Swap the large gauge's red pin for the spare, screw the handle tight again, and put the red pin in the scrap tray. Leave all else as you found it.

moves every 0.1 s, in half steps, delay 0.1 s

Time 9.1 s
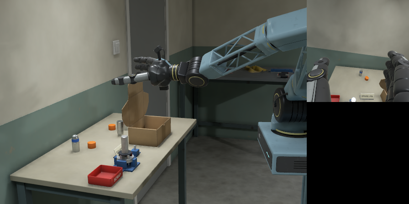C514 R476560602409508541540487591152t500408676i530590678m500590678r470590678e618510503

hold
Ri500503499r500503499
Ri500513494r500513494
Ri500520490r500520490
Ri500527483r500527483
Ri500521485r500521485
Ri500513490r500513490
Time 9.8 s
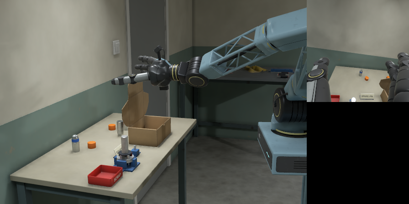C514 R476559602409507541540487591152t500407676i530615665m500590678r470615665e618510503

Ri500507494r500507494
hold
hold
R499506503493500498500t500504500m500497500
R497516505479502494500t500507500m500493500
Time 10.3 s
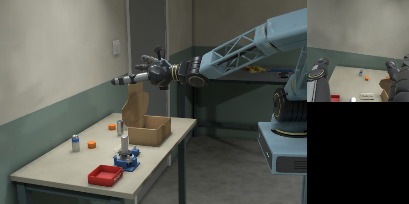C514 R476560602409508541540487591152t500408676i530622659m500590678r470622659e618510503

R496526508465504490500t500510500m500490500e514434563
R496532508458508487500t500510499m500490499e515424577
R494536508455508485500t500509499m500490499e512418595
R493536511451510485500t500508500m500490500
R494544515446514482500t500507500m500495500
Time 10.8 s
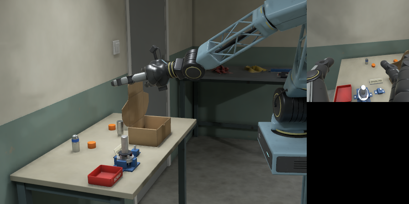C514 R475567604413529540545512589128t500422676i530622659m500574678r470622659e620495518

R492548513443520479500t500506500m500495500
R492550513443524479500t500507500m500495500
R490546509447524480500t500500501i500502498m500491501r500502498
R492540509453524480500t500496499m500499500
R491538511458524480500t500499499i500503497m500501500r500503497
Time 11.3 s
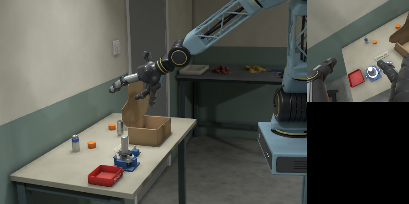C514 R473580606428561534565540565113t500428677i530622660m500564678r470622660e616479545

R491540511458526480500t500505499m500502499e450492540
R491542511459530478500t500510501i500502498m500487501r500502498e438508510
R490542509461532477500t500502500i500503497m500499500r500503497e425524483
R490544508460532475500t500501500i500505496m500503500r500505496e414538469
R489546510462536475500
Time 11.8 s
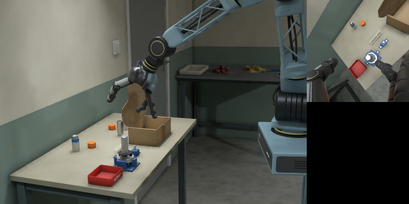C514 R471591609450583524585543529105t500432676i530620661m500561679r470620661e601479551

R490548514463540472500i500504497r500504497
R490550514465542470500
R489554516466546467500
R489556516469550464500
R490554514474546466500
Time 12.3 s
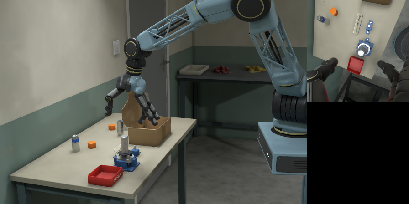C514 R469604611481598509597520484110t500432676i530624658m500566678r470624658e575493545

R493540511482534472500
R497524509490520482500
R497510505495510491500
R501504502
hold
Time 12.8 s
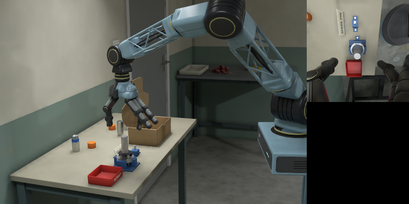C514 R468611613500600500592500461110t500432676i530624658m500566678r470624658e556505548

hold
hold
R500510500500502500500t500504500m500497500
R498524501500504500500t500508500m500493500
R498538501500506500500t500510500m500490500
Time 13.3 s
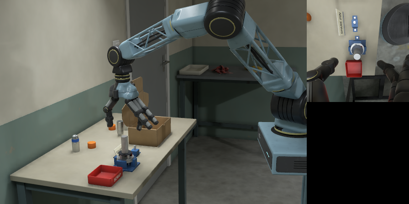C514 R468613613500600500592500460107t500434676i530624658m500564678r470624658e555506548

R498544501500506500500t500509500m500489500
R498548501500506500500t500507500m500489500
R498548501500506500500t500505500m500489500
R498542501501506502500t500506500m500489500
R500530500t500507500m500489500
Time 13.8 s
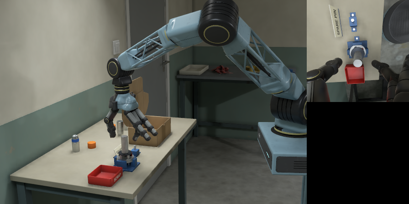C514 R468624613500600500589500455079t500445676i530624658m500548678r470624658e551510547

R500518500500502500500t500509500m500489500
R500506500t500510500m500489500
Rt500511500m500489500
Rt500512500m500495500
Rt500512500m500495500
